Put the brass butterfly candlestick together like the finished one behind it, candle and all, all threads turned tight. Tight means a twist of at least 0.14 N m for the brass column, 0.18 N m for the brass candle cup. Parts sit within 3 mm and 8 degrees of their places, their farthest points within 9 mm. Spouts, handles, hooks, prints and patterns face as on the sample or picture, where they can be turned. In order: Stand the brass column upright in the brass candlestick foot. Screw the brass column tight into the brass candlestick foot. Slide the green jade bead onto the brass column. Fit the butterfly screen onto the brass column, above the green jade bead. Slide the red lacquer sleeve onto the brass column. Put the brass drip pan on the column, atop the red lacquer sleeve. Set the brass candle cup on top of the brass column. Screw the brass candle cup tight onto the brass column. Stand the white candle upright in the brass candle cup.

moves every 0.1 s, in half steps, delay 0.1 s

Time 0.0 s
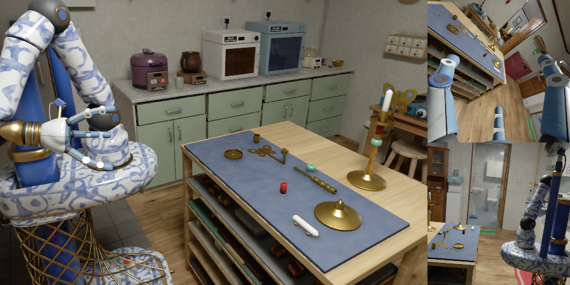C525 R428586427594517530535468412142t500418647i571541647m429541647e391516460

hold
B501497500
B505490500
B510479500
B516468500
B520458500
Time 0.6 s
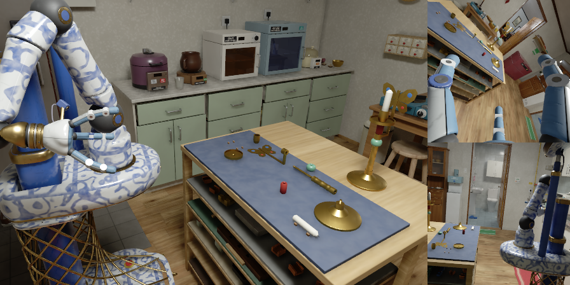C525 R434586421594517530534468412142t500418647i571541647m429541647e397516454

B523450500
B526445500
B528441500
B529438499
B529438499
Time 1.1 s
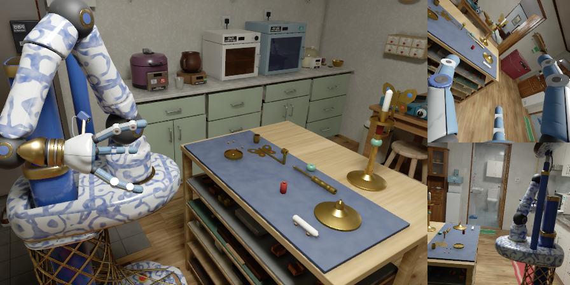C525 R455586401594517530535468412142t500418647i571541647m429541647e415516437

B529440500
B527445500
B524450500
B519458500
B515466500
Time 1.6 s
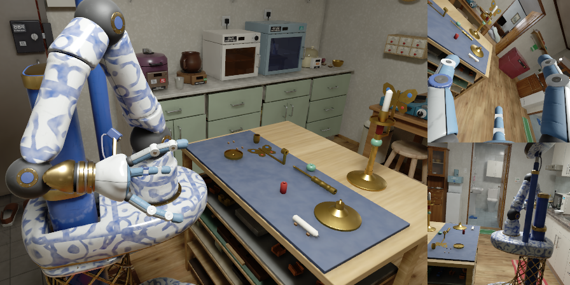C525 R478586378594517530534468412142t500418647i571541647m429541647e439516414

B511477500
B506488500
hold
hold
hold
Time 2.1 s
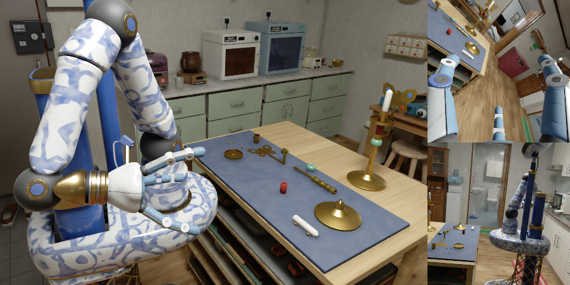C525 R484586372594517530534468412142t500418647i571541647m429541647e447516405

hold
hold
hold
R507484510501502503500t500503500i497499500m503498500
R513466519504506506500t500509500i493496500m507496500
R526436535508510512500t500512500i490494500m510494500
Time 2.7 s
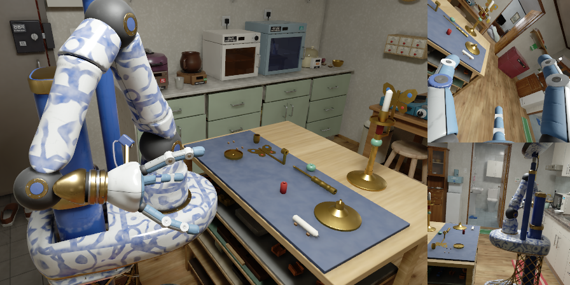C525 R484585372594518530534468412142t500419647i570541647m430540647e448515407

R537412549510514517500t500510500i491494500m509495500
R549400563513518521500t500508500i491495500m509495500
R556402575514522522500t500506500i491495500m509495500
R567420586514524522500t500505500i491495500m509495500e568528696
R574438599514526522500t500505500i491495500m509495500e536556711
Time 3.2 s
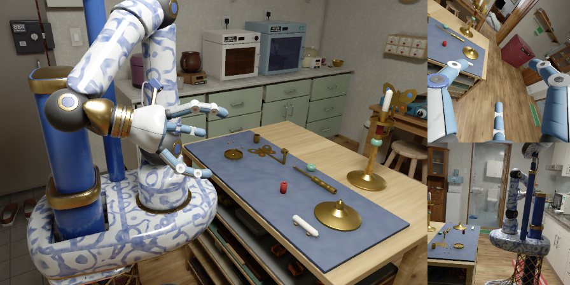C525 R494564385593531519525482405114t500434647i556532647m444532647e466510442

R579464609513526519500t500507500i491495500m509495500e519582703
R580488610513526519500t500508500i491494500m509494500e513606687
R584512607514526517500t500508500i490494500m510494500e522626663
R582526606512526516500t500508500i490494500m510494500e530644640
R582534606511526516500t500508500i490495500m510495500e514656622
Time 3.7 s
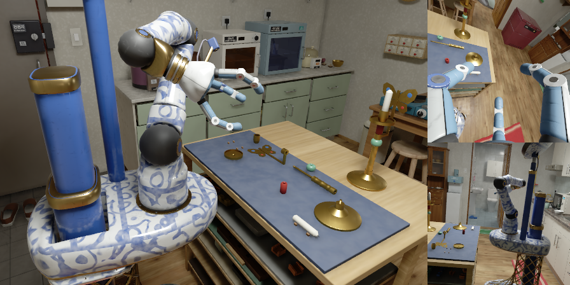C525 R515557412588548502504496400087t500444647i543524647m457524647e473533492

R582536606511526514500t500508500i495497500m505498500e484658600
R580536605511526514500t500509500i496498500m504498500e446642577
R580534605511526514500t500504499i498499499m502499499e420614552
R582532606510526511500t500506498i489494497m511493497e412584531
R582532606509528510500t500502500i499499500m501499500e420550513
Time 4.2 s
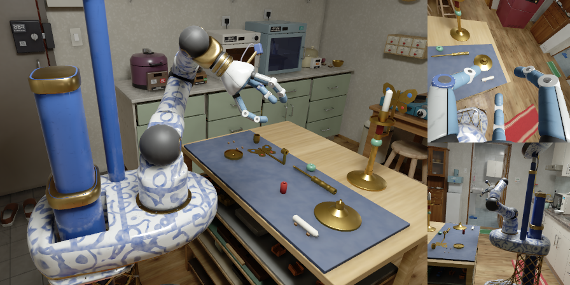C525 R536566439578560486479505402065t500456647i534520647m466520647e467570516

R584534607509528510500t500504500e435524504
R582538606509528510500t500502500i501501500m499501500e455500498
R577546602507528510500t500503500i502501500m498501500e472484494
R576558599507530510500e490474493
R570570590507530510500e507472494
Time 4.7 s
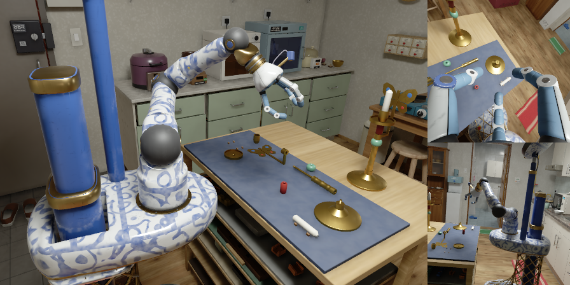C525 R556576466566570471454507412058t500460646i531518646m469518646e453576517

R565580581506528507500e522472494
R556588571506528507500e531474494
R549596561506528507500e540476494
R540602553504526506500e545486496
R536606547504526506500e552494497
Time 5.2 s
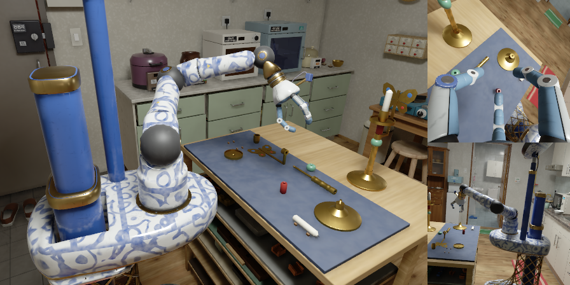C525 R572597485551575458431506428059t500462646i532518646m468518646e460570516

R535606544504526506500e559516500
R535604540502524505500e566542503
R530596526503520503500e559536500
R527582512503514503500e550526496
R521556498502508501500e537518496
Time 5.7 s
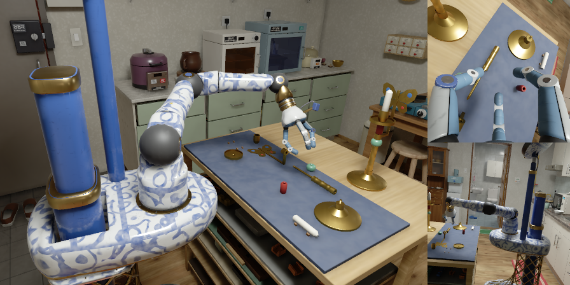C525 R580624496536578449416503445059t500462646i532518646m468519646e476576516

R513534490
R506514492
hold
hold
hold
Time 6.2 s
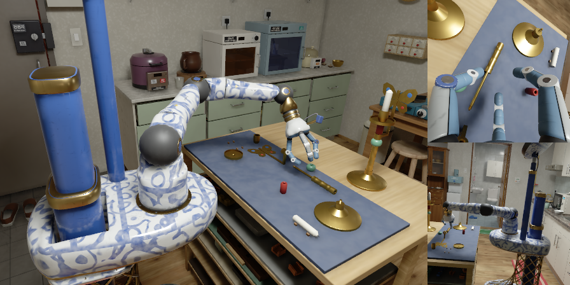C525 R583633495534578448414503449059t500462646i532518646m468519646e481579516

hold
Rt500495500i491495500m509495500
Ri494497502m506496502
Ri494496502m506496502
Ri494496502m506496502
Ri493496501m507496501
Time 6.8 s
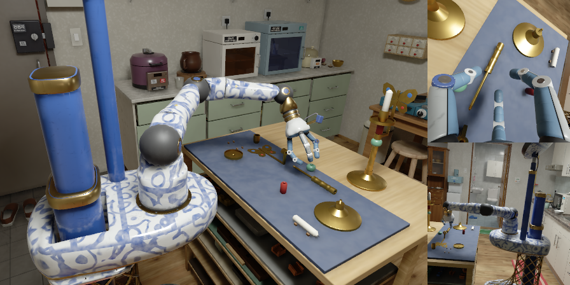C525 R583633495534578448414504448053t500457646i526515648m474515648e481579516

Ri491495500m509495500
Ri490495499m510495499
Ri490494498m511494498
Ri489494497m511494497
Ri489494496m511494496
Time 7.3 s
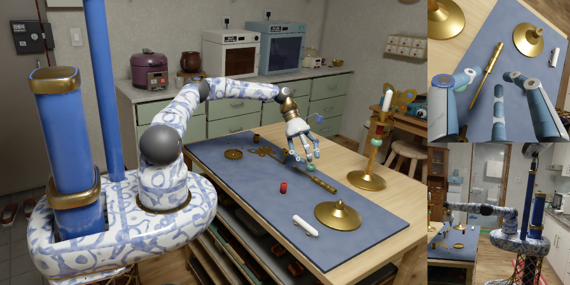C525 R583633495534578448414504448033t500457646i513508648m487507648e481579516

hold
Ri495497498
R501502498
R504510491
R510524483
R520544470e522502494
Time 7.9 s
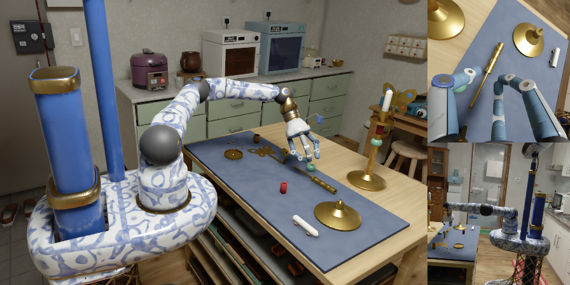C525 R584633494534578448414504448022t500457646i507503645m493503645e481580516

R527560459502502501500e535504491
R528560456e535512491
R524552460e529520493
R516538474e518510495
R509524484e515502496
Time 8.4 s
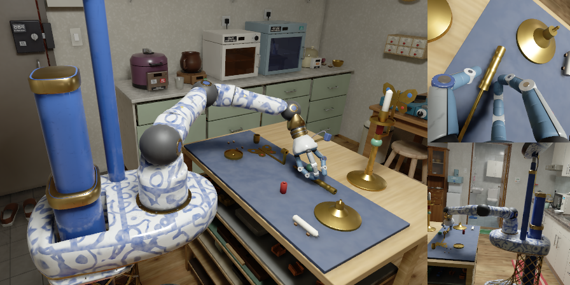C525 R590647485533579448414503449022t500457646i507503645m493503645e489583514

R503512493
hold
hold
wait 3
R500502500
R500506500
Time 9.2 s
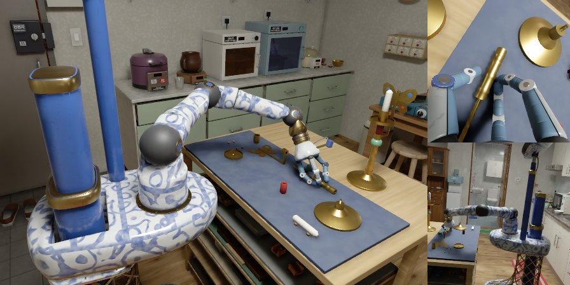C525 R591650483534579449414504449022t500457646i507503645m493503645e490583514

R500508500
R500508500
R500508500
R500500500m504499498
Rm504499498
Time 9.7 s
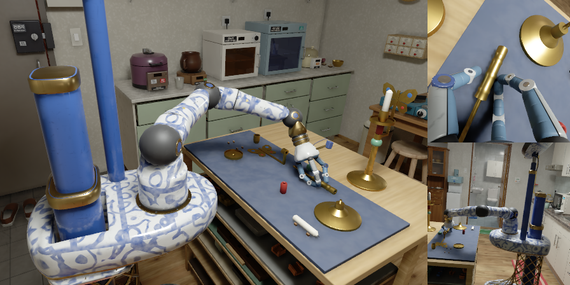C525 R591652483534579449414504449021t500457646i507502646m495503644e490584514

Rm503499498
Rm502500499
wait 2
R504498502
R505498502
R505498502
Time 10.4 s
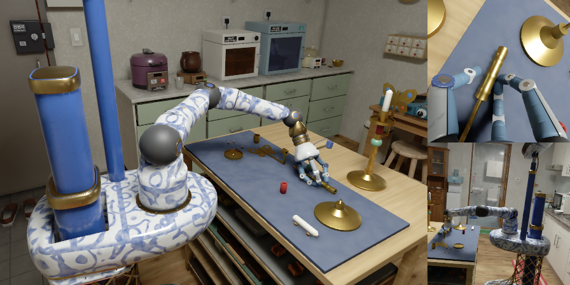C525 R592651484534579449414504449022t500457646i507502646m494503645e491584514

R502498501
hold
Rm502499499
Rt500510500
Rt500506504
Rt500513500
Rt500515498
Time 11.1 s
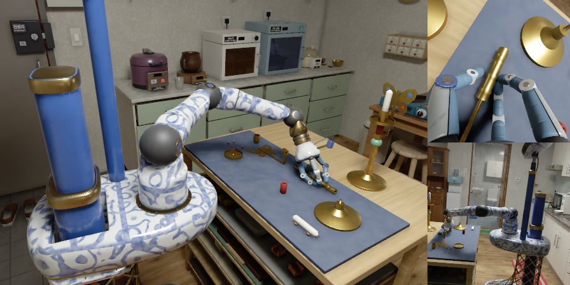C525 R592651484534579449414504449018t500463647i507503646m494503645e491584513

Rt500518496
Rt500516497m503499499
Rm505496498
Ri495496497m508493496
Ri493492494m509489494
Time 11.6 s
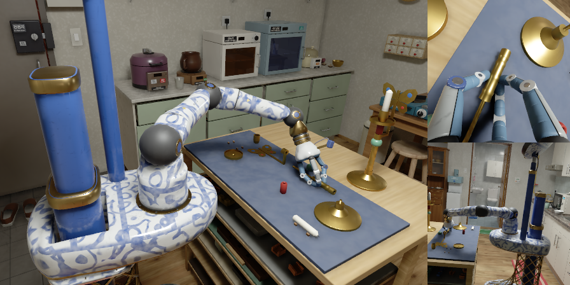C525 R592651484534579449414504449013t500474648i507506646m493507646e491584513

Rt500510497i491489493m509486492
Ri491490493m508485492
Ri495495496m507484491
hold
R500498500
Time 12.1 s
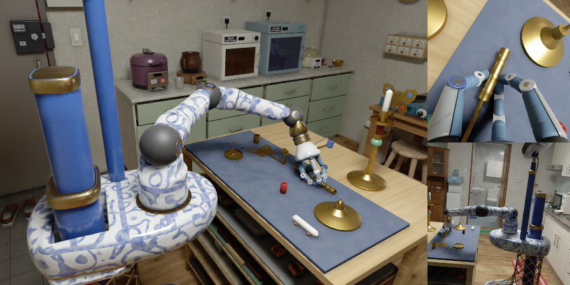C525 R592651484534579449414504449012t500472649i507503646m495503645e491584513

R500482500
R501464498498494504500
R498454490491476511500
R496452485485458520500
R493462482481446524500
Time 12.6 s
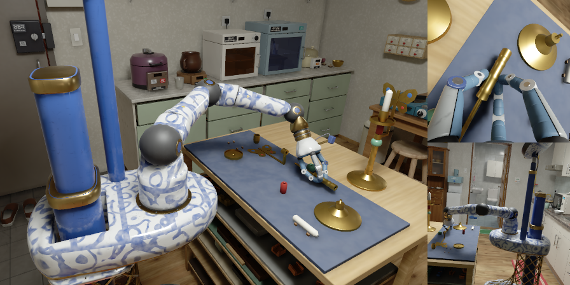C525 R592646483535579449418499443013t500471649i507503645m494502645e490580513

R494472478477442527500
R493480477474440528500
R493480477473440527500e489446486
R493480477471440526500e490444483
R493478475471440526500e491446481
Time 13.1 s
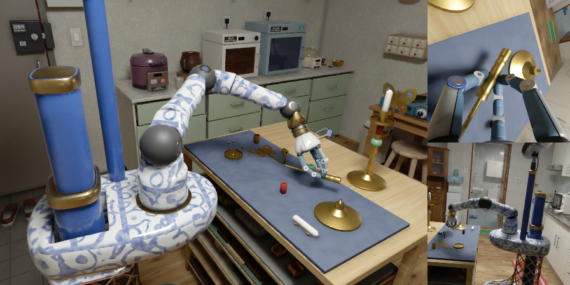C525 R591639477542577452460469414013t500471649i507503645m494502645e486567511

R493478477471440526500e492448479
R493480477471442526500e493450477
R494480478469442526500e495452476
R494480478467442525500e494452473
R493478477465442524500e495454472
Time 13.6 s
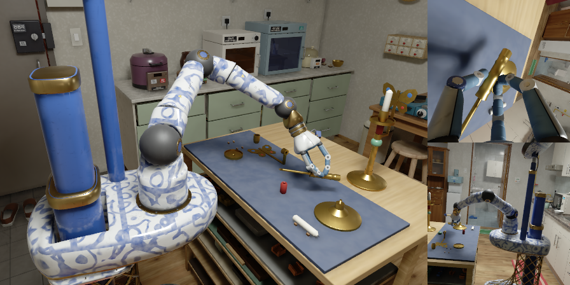C525 R589634471550575456517442420013t500470649i507503645m494502645e484553505

R493480477465442524500
R494480478463442523500
R495480476464444521500
R493480477462444521500
R493480477462444522500
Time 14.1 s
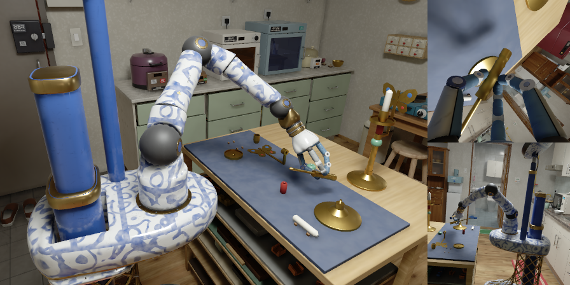C525 R588629465557572460562430463013t500470649i507503645m494501645e483542498

R493478477460444522500
R493478475459446519500
R493480475457446518500
R494480478457446518500
R494480478457448518500
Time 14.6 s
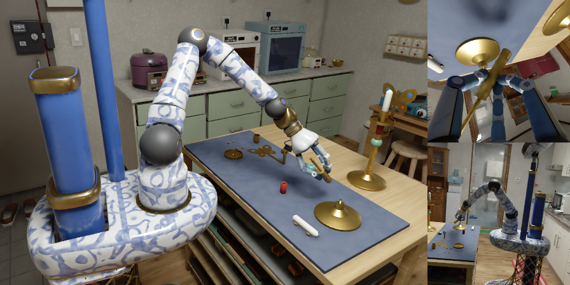C525 R587624459564568465577441524013t500470649i507503645m494501645e480535492

R493480477455448517500
R493480475453448517500
R495480476453450517500
R496480474454450515500
R502484475455454513500
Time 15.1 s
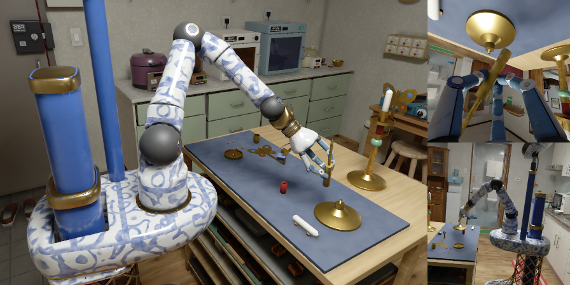C525 R586619453570565469559473576013t500470649i507503645m494501645e477532489

R526496472465466509500
R549508469478478506500
R548514475488488503500
R533510484
hold
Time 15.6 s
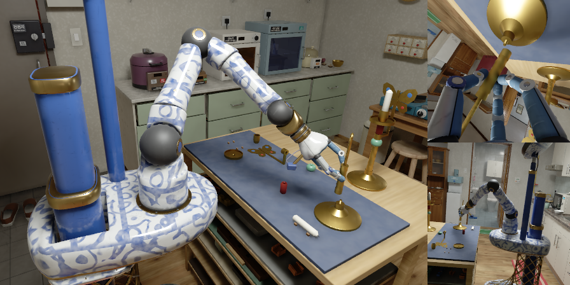C525 R593619446573562472535500594013t500470649i507503645m494501645e484536492

R505500498
hold
hold
hold
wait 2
R498500499497500501500
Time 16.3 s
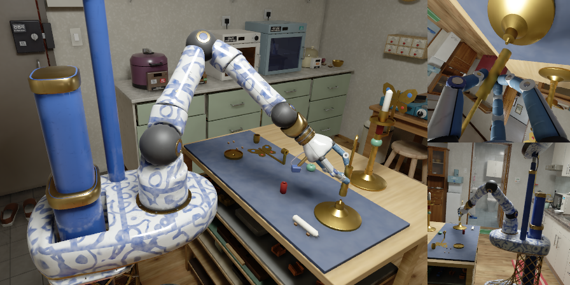C525 R595620446574562472535500594013t500470649i507503645m494501645e487538493

R498504499494500504500
R497508501491500505500
R498510499491500505500
R497510501491500505500
R498510499492500503500
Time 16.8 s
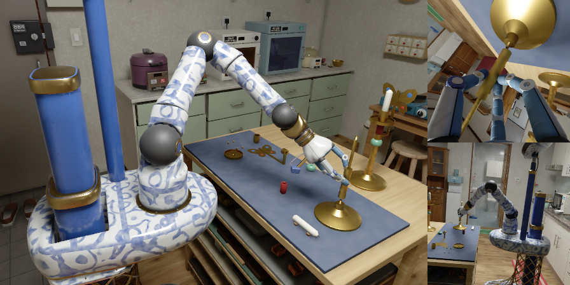C525 R595622445572562469535507593013t500470649i507503645m494501645e487538493

R498510499
R498508499499500502500
R500508500
R500508500
R500508500
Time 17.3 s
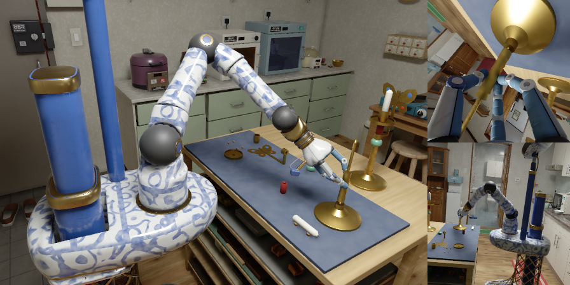C525 R595625445571563467535509593013t500470649i507503645m494501645e489540494

R498506499
R500498500
hold
hold
R500498500
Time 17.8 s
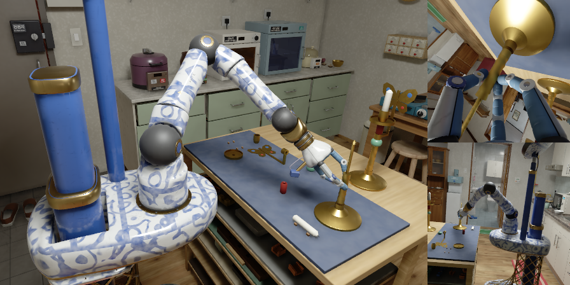C525 R595626445571563467535509593013t500470649i507503645m494501645e489541495

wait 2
Rt500510497i501502502m498501501
Rt500496500i505504500m494503500
Rt500495500i505504500m494503500
Rt500493500i506504500m493501500
Rt500497499i507504500m493502499
Rt500504499i508505501m494504500
Rt500507498i508505501m493506501
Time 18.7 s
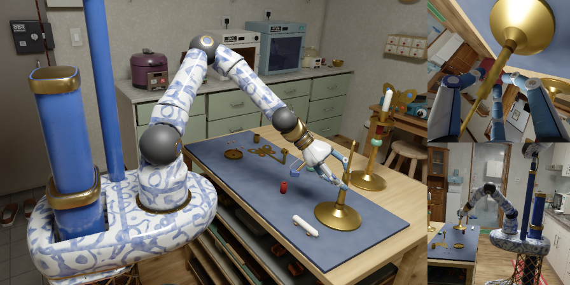C525 R595625445571563467535509593028t500464649i514508645m486505644e489541495

Rt500507498i507505501m491508502
Rt500507498i505503501m493506502
Rt500510497
Rt500513496
Rt500514495
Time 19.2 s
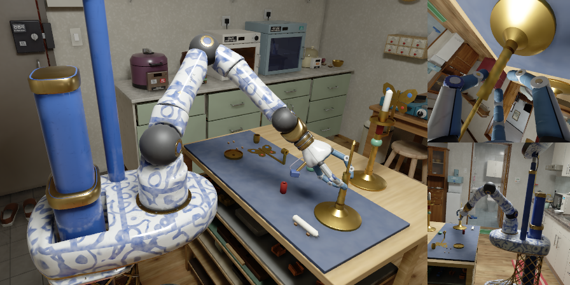C525 R595625445571563467535510593038t500471647i522513647m477513646e489541495

Rt500515495
R500498504t500501500i497498500m502499501
R499488497i496498500m504498500
R499470488i496498500
R496442485t500508497i494497497m506497497
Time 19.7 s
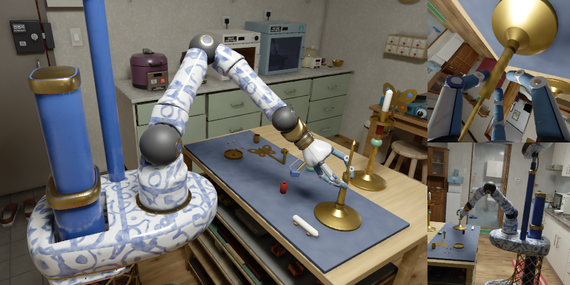C525 R595624444571563467535510593034t500472647i520512647m479512647e489541494

R497428488501500503500t500515495i486492493m514492493
R499438493506500516500t500519492i481489489m519489489e498390335
R505446493512502527500t500510496i488491493m510494495e515404308
R508444492517502536500t500499501i497495498m498501502e518442342
R504454495522502545500t500498502i501500502m495499504e522482416
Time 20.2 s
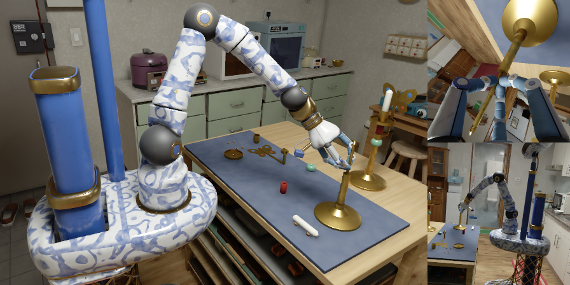C525 R594609441562572470535509593004t500488642i508504641m495507640e488519464

R504468500525500553500t500498502i502502503m494499503e539508471
R509474500530500557500t500492503i509506505m490502504e564528504
R511474500532500560500t500493503i510506504m490503504e587550530
R510478502529498552500i508504503m493503503e596568545
R511482505524498544500i503502501e596582549
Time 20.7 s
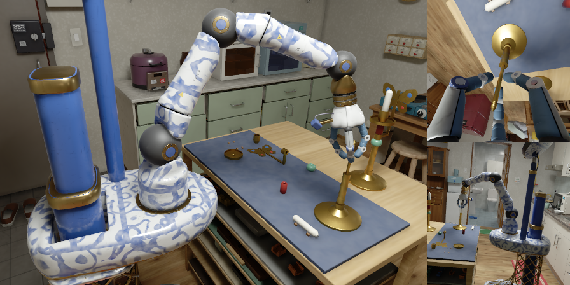C525 R594600440521597489533504594024t500480646i517510646m482510647e500522456

R508488501517500531500e578578541
R505494502511500520500e557562530
R502498501507498510500m500500499
hold
R500500500
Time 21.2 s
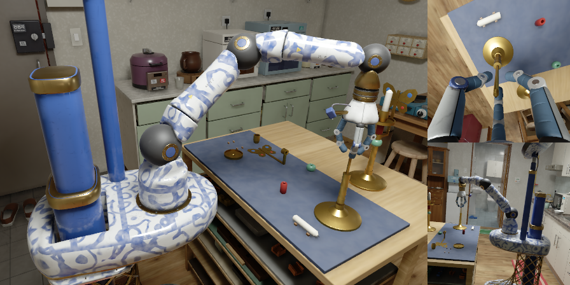C525 R595598441501600500531500595027t500479647i519511647m481510647e517537465

hold
hold
hold
hold
R501498498500454500500t500505500i495497500m504498501e504506506
R501498498500408500500e504508506
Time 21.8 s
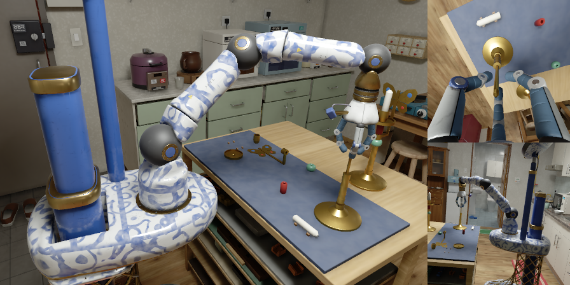C525 R595598442500600500528500596027t500479647i518511647m481510646e517537465

R501498498502388501500t500505500m504498500e503506503
R500496496502386501500t500505500i495497500m505497500e502502501
R500494496500390500500t500505500i495497500m505497500e502502501
R501496498500400500500t500505500i495497500m505497500e502502501
R501496498500438500500t500505500i495497500m506497500
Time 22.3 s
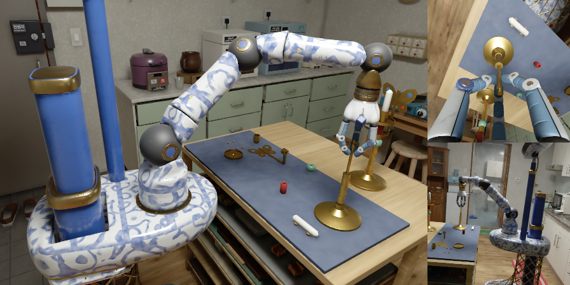C525 R595597441500600499436501577011t500487647i511507647m488507647e517539466

R501498498500484500500t500505500i499499499m506497499
R501500498500542500500t500505500m505497500
R500500500500586500500t500502499i496496498m502499499
R500500500498608499500t500504497i490494495m505497496
R500500500498614499500t500507495i486492493m509494493
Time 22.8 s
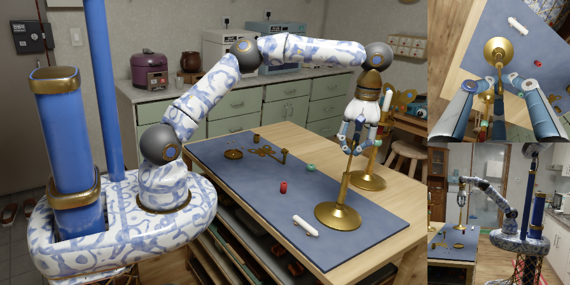C525 R595597440500600500454500589005t500491647i511506648m492505648e518540467

R500500500498614499500t500509495i484492492m511493493
R500498500500614500500i484494492m509494494
R500498500500614500500i484495492
R502498501498614499500
R502498501498614499500i484496492
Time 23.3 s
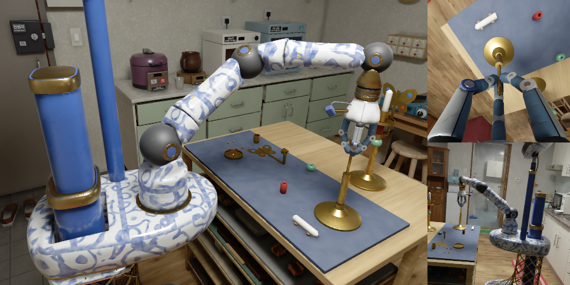C525 R595597440500600500561500579003t500491647i511504648m493504646e521546472

R502498501498614499500
R500498500500614500500
R500498500500612500500e510526511
R502498501498614499500
R502498501498614499500
